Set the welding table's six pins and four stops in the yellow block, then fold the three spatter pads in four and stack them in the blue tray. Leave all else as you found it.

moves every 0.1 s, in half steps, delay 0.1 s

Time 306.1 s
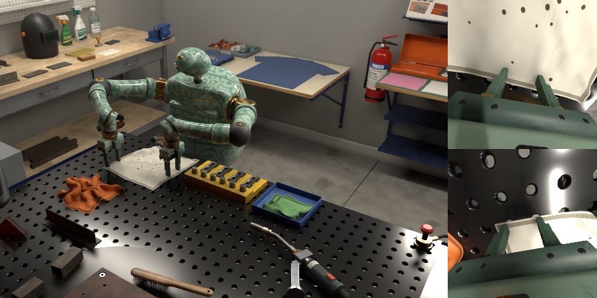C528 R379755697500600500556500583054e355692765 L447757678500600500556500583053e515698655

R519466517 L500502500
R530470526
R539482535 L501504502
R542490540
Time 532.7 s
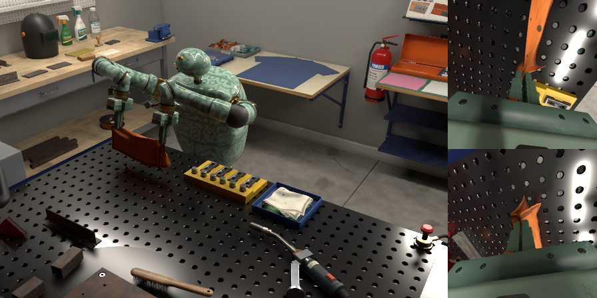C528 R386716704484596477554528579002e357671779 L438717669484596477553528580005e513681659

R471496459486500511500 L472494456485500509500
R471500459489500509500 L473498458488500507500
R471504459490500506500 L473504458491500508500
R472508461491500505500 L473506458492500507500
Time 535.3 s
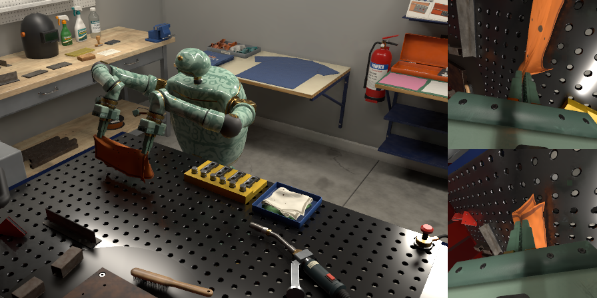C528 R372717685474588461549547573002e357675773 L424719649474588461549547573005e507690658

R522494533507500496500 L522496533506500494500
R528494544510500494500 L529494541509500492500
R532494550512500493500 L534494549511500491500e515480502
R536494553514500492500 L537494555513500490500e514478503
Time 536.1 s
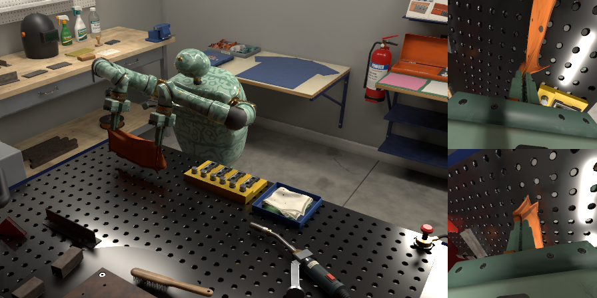C528 R384716702483595475553531579002e357672779 L436717666483595474553531579005e512682659

R539500558515500491500 L538500556514500489500
R539502558517502490500e499492514 L539504558516500488500
R539504558517502490500e499492514 L539504558517500490500
R538504556515500491500 L538504556515500491500
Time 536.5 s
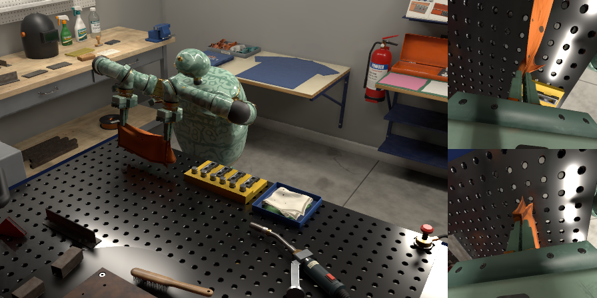C528 R392716714490598485555518581002e357670782 L444717679490598484555519582005e515677661

R536504553514500489500 L536506553514500489500
R530504547514500489500 L533504548514500489500
R525504538512500493500 L525502538511500491500
R519502528509500495500 L518502526508500493500
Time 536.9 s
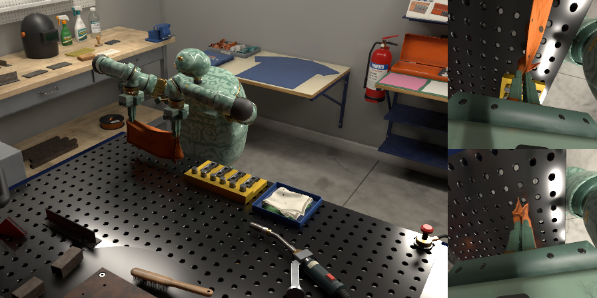C528 R399717725497600495556506583002e356670784 L451718690496600495556506583005e518674662

R509500515 L511500514
hold
hold
hold
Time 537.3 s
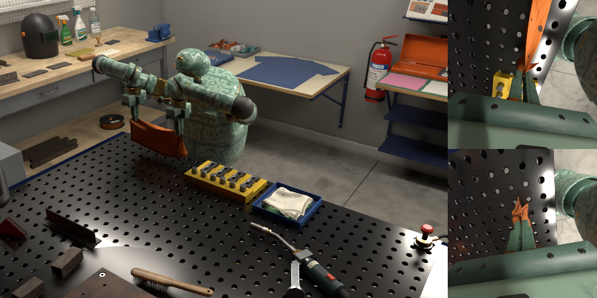C528 R402717729499600498556502583002e356671785 L454718693499600498556502583005e518673662

hold
hold
hold
hold
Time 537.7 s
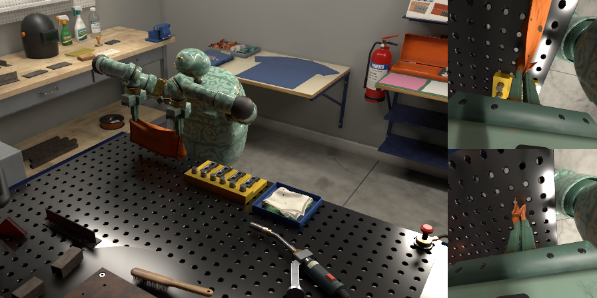C528 R402717729499600498556502583002e356671785 L454718693499600498556502583005e518673662

hold
hold
hold
hold
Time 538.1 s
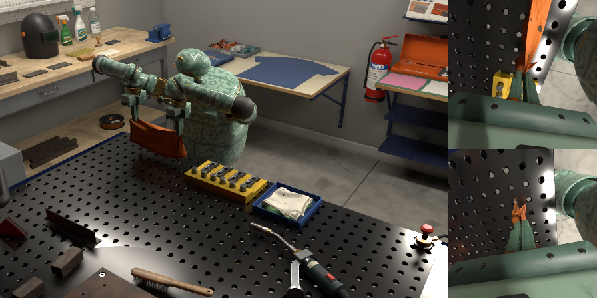C528 R402717729499600498556502583002e356671785 L454718693499600498556502583005e518673662

hold
hold
R499504498 L499504498
R497508495502500499500 L496508493502500499500
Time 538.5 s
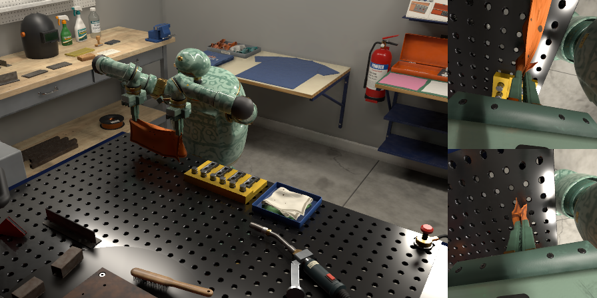C528 R402717729499600498556502583002e356671785 L454718693499600498556502583005e518673662

R492512491 L492512491e492520491
R490516487503500498500 L490516487502500499500
R489518486 L488518484503500498500
R487520482503500498500 L489520481
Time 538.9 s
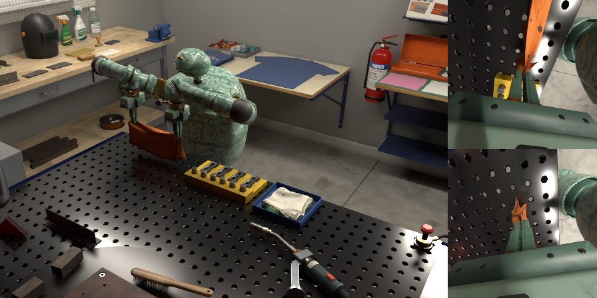C528 R400720726500600500556500583002e355672783 L452721691500600499556501583005e517677661

R486520480503500498500 L488520479503500498500
R486520480505500497500 L486518480503500498500
R486518480505500497500 L486518480505500497500
R486516480503500498500 L488518479505500497500
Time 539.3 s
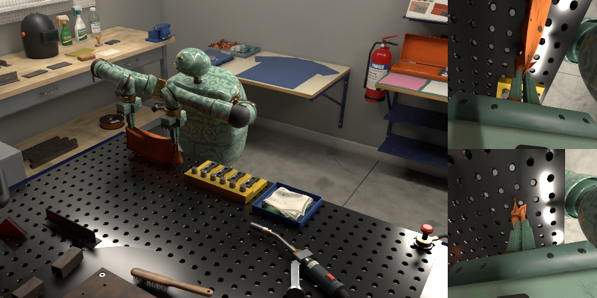C528 R397724722502600503556496583002e355674780 L449726687502600502556497583005e515681659

R486516480503500498500 L487516478505500497500
R486516480505500497500 L487516478503500498500
R486518480505500497500 L486518480504500495500
R486518480505500497500 L486518480504500495500
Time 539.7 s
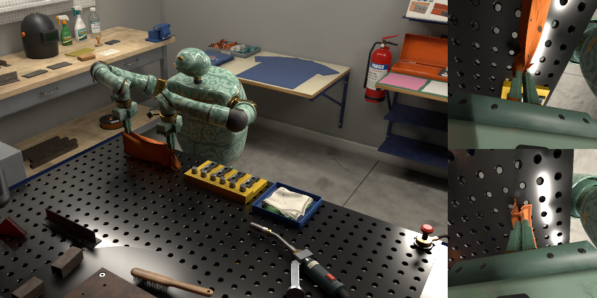C528 R394728718505600506556492583002e355676777 L446729682504600506556492583005e512685658

R486518480507500496500 L486516480505500497500
R487518482507500496500 L488516479505500497500
R489518481507500496500 L488518479507500496500
R486518480505500497500 L486518480507500496500
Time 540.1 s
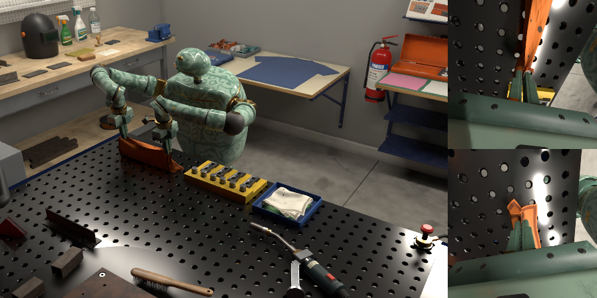C528 R391732713508599511556486582002e356679773 L443733678507599511555487582005e509688658

R486518480507500496500 L487518482507500496500
R487518482507500496500 L489518481507500496500
R487520482505500497500 L489518481505500497500
R487520482505500497500 L487520482504500495500
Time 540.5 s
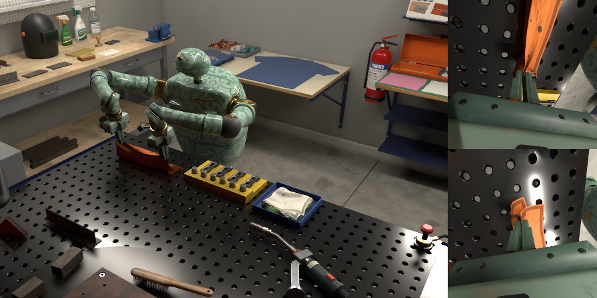C528 R388736709511598516555480581002e357681768 L440738673511598516555480581005e506692658

R487518482505500497500 L487520482504500495500
R488520484505500497500 L487518482505500497500
R488520484505500497500 L489520481505500497500
R487520482505500497500 L488520479505500497500
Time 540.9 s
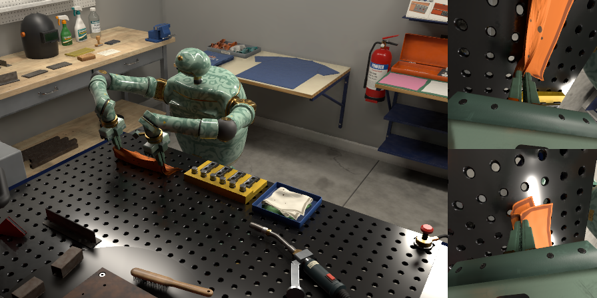C528 R385741705514597520555476580002e358683763 L437742669514597520554475581005e501695658

R487520482505500497500 L488520479505500497500
R487520482505500497500 L489520481505500497500
R487520482505500497500 L488520484503500498500
R487520482505500497500 L487520482502500496500
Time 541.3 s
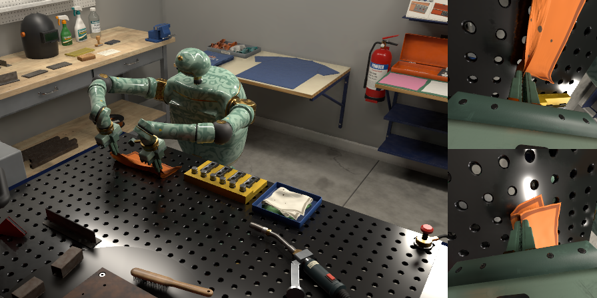C528 R383745700517596524554471579002e360686758 L434747665516595525553470579005e497698659

R487520482 L486520480
R487520482503500501500 L487518482502500499500
R488518484503500501500 L490516483502500499500
R491516485502500499500 L490516483502500499500
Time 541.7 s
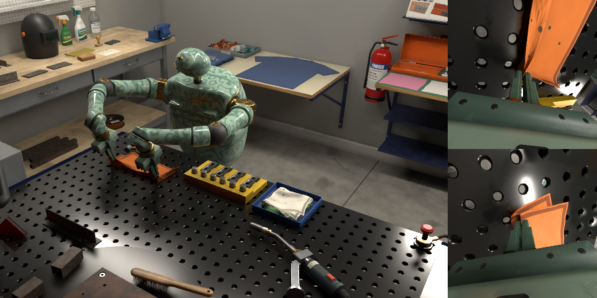C528 R380750696518594527553467578002e363689753 L431751661518595527553468579005e492701661

R491514489502500499500 L491512489
R493508492 L496508493500500500500
R498502497 L500504496
R500500500
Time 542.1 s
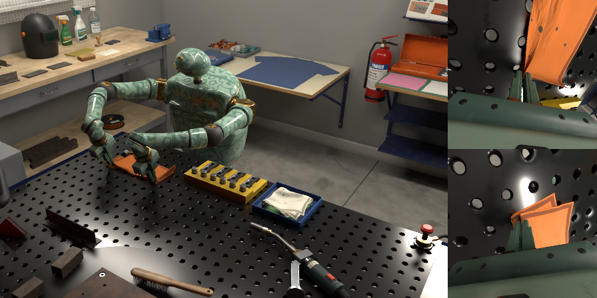C528 R378753693519594528553466578002e365691750 L430754658519594528552466578005e489704662

hold
hold
R501498502500500500516 L501500502500500500513
hold
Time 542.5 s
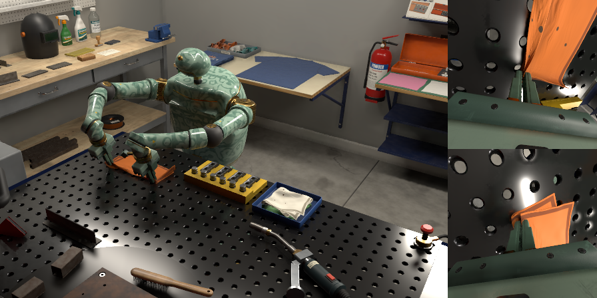C528 R378753693519594528553466578002e365692750 L430754657519594528552466578005e488704662

hold
hold
hold
hold
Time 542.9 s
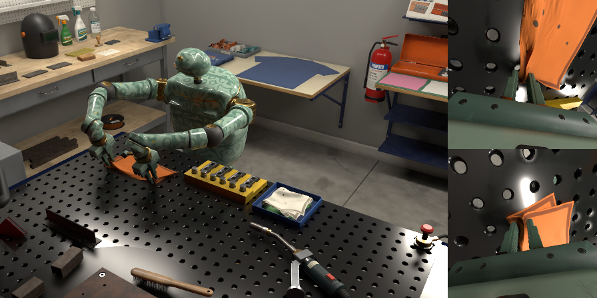C528 R378753693519594528553466578018e365692750 L430754658519594528552466578018e489704662

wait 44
R499498498 L498496497
R497496495 L494490490
R494490490 L492480486498502501500
R491482489498498501500 L489466486495500503500
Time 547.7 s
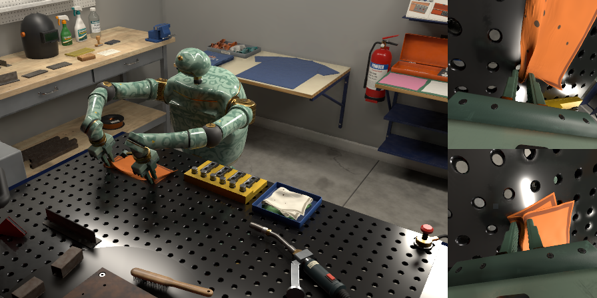C528 R377753693519594528553466578018e366691749 L429754656519594528552466578018e487703663

R491476489497498502500 L491454489488500507500
R492470491495500503500 L496444498482500513500
R495468491491500505500 L500446507481496511532
R500466496488500507500 L498458515485486509500
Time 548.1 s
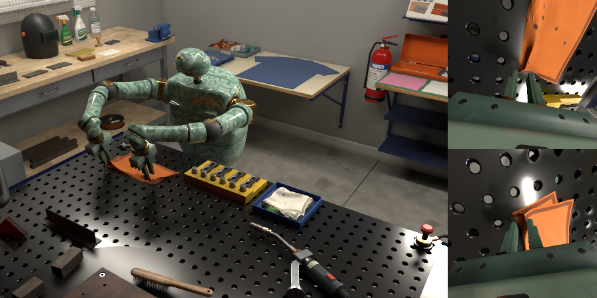C528 R375748690518595526553468579018e368689748 L427745654514597521554475580018e488698663

R501466502489500509500 L493470520487478505500
R500466504489500509500 L493478523490472503500
R500466507488500507512 L491484524492468502500
R497470514488500507500 L489486525492468502500
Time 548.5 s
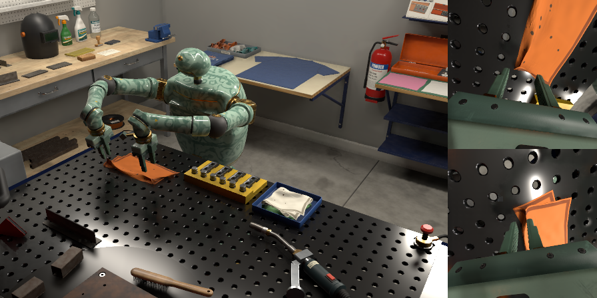C528 R375741690512598519554478581018e366684752 L426738658507599512543486589050e493692662

R495472519490500506500 L489486528492468502500
R492474521491500505500 L489484528492468502500
R491476524491500505500 L489486525494468501500
R491478524491500505500 L489486525494468501500
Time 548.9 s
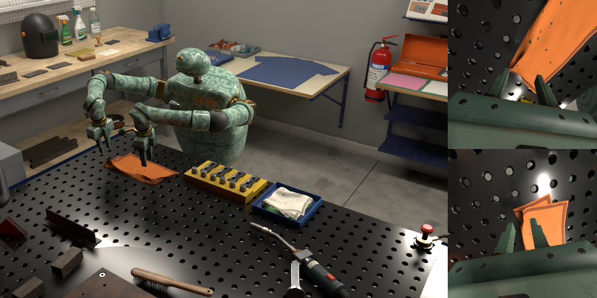C528 R374735693507599511555487582030e362681759 L423735663503600506520493598050e493687663

R490478527493500504500 L490488527492468502500
R490478527493500504500 L491488528492470502500
R492480526493500504500 L492492526494468501514
R489480525494500506500 L493496523497468502500
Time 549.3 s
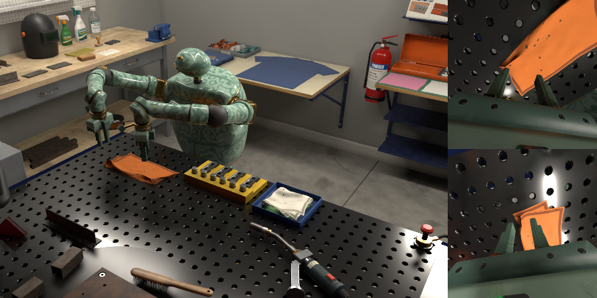C528 R372731698504600505556494583030e358678768 L421732668501600501497499600050e492682665

R489482525491500505510 L493496520498468501500
R491484528489500502500 L493498520500468500500
R492484530490500499500 L492498521500468500500
R492486530492500498500 L494500522502468499500
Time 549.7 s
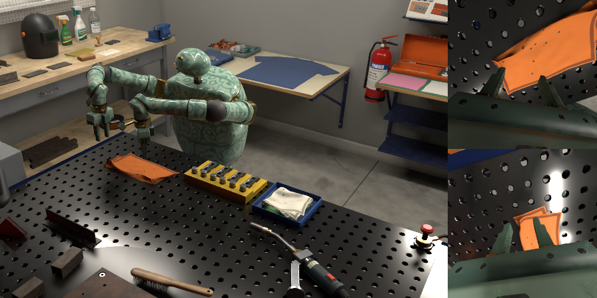C528 R369727704500600498556501583040e355677776 L419732673500600499472501596064e491678667

R493488527490500499500 L496500521503468501500
R494488529489498497500 L496502521501466502500
R492490530489498497500 L494502522500468500500
R492490530489500497500 L494502522500468500500
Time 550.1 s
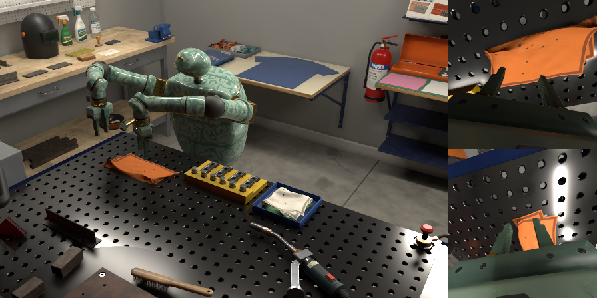C528 R368725710502600490555507583040e352678786 L418732677500600500449500586064e490675670

R492490530492500498500 L493502520500468500500
R492488530492500498500 L496502521500468500500
R493488527490500499500 L495502519500468500500
R495490526490500499500 L495502519500470500500
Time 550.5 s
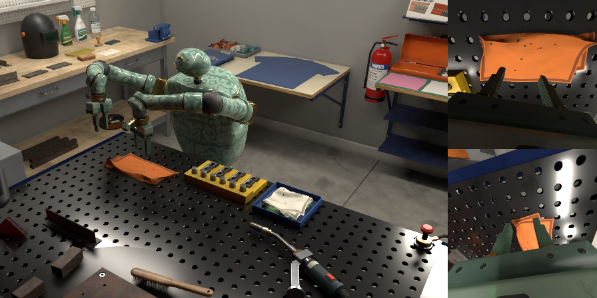C528 R366723716503598483555513582040e350681796 L416733682500600500430500572064e488672672

R494492522492498498500 L496502516500476500500
R496494516 L497500511500484500500
R497496511497500499500 L500500507500490500500
hold
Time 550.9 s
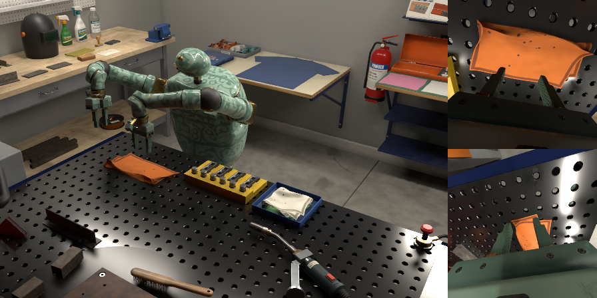C528 R364721721504597477555517582040e349683803 L415734685500600500418500558064e486670675

R501498502
hold
hold
R504504495502500499490
R507508489
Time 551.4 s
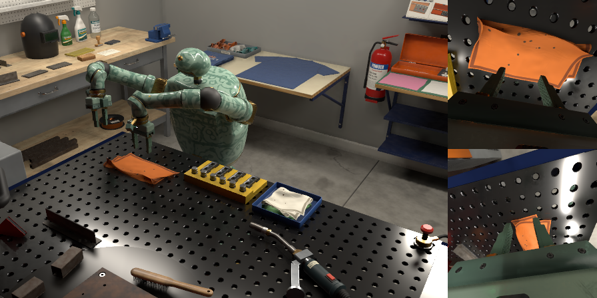C528 R364721721504597476555517582040e349684804 L415734685500600500417500556064e486670675

R511516479503500498500
R513520471505500497500
R514524466505500497500
R518526464506500499500
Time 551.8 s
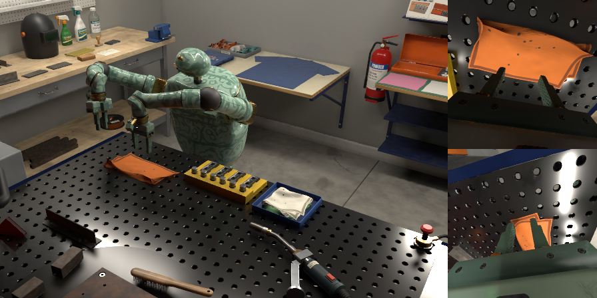C528 R366724717506598479555514582030e349683799 L415734685500600500417500556064e486670675

R517526462506500499500
R517528462507500496500
R517528462507500496500
R517526462505500497500
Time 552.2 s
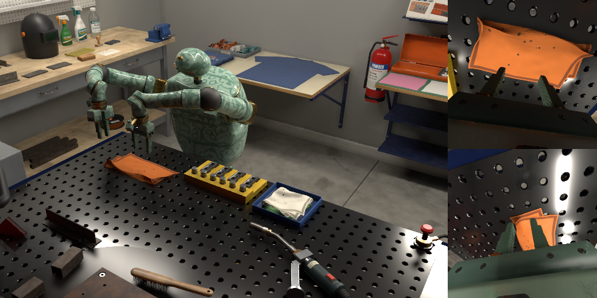C528 R369730709508598484556509583030e350684788 L415734685500600500417500556064e486670675

R518526464505500497500
R518528464506500499500
R516530465506500499500
R516532467505500497500
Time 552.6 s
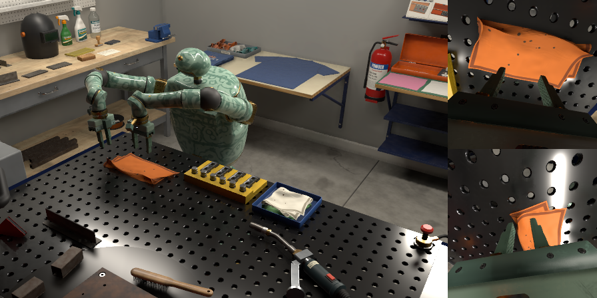C528 R373736701510599489556503583030e352685777 L415734685500600500417500556064e486670675

R512536474
R509542483
R507544491500500500500
R505540497
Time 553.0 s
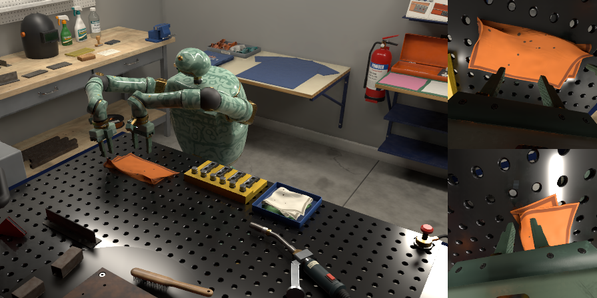C528 R375745695512599492556500583030e353689770 L415734685500600500417500556064e486670675

R502530499
R501520502
R501510502
hold
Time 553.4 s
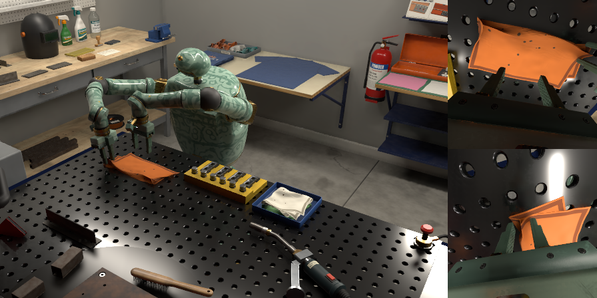C528 R376752694512599493556499583030e353693769 L415734685500600500417500556064e486670675

hold
R501500502500500500484
hold
hold
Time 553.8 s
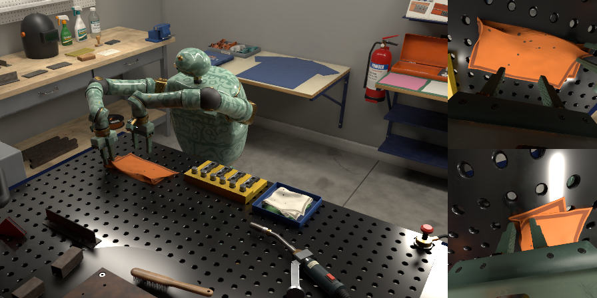C528 R376752694512599492556500583014e353693769 L415734685500600500417500556064e486670675

hold
hold
hold
hold
hold
hold
hold
hold
hold
hold
hold
hold
hold
hold
hold
hold
hold
hold
R500498500
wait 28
R503498501500500500493
R503498501500500500493
hold
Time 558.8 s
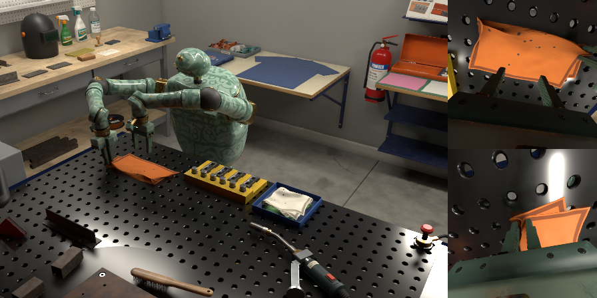C528 R376752694512599492556499583009e353693769 L415734685500600500417500556064e486670675

R500498500500500500495
hold
hold
R501500502
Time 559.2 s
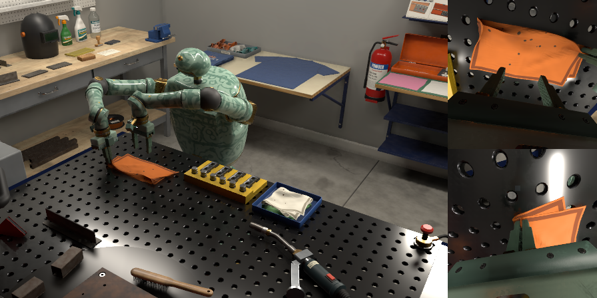C528 R376752694512599493556499583003e353693769 L415734685500600500417500556064e486670675

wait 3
R500494500
R500490500
R499484498502500499500
R496480498503500498500
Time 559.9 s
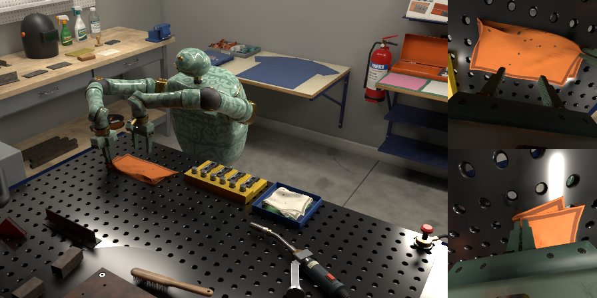C528 R376751694512599493556499583003e353693769 L415734685500600500417500556064e486670675

R496476498503500498500
R499476498503500498500
R498476497505500497500
R496476493505500497500
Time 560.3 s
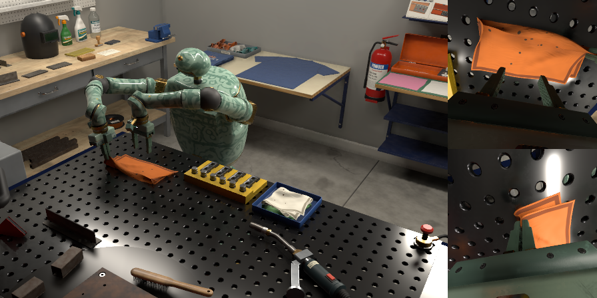C528 R375747693514599495556496583003e354690767 L415734685500600500417500556064e486670675

R492480491507500496500
R490486487508500498500
R488492484510502497500
R489496481509500495500
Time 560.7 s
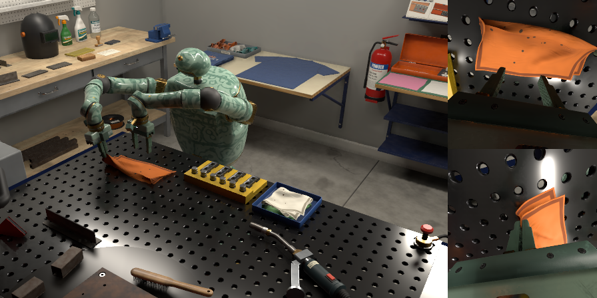C528 R373743691517599501556490583003e357688763 L415734685500600500417500556064e486670675

R490502483508500493500
R490508483509500495500
R491512485507500496500
R492514486505500497500
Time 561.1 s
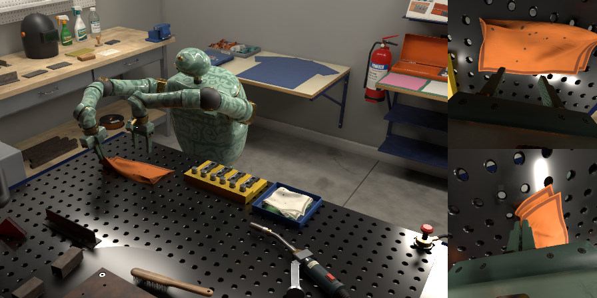C528 R371744686521597507555482582003e361689756 L415734685500600500417500556064e486670675

R493516488505500497500
R494518490505500497500
R495518491505500497500
R496520493503500498500
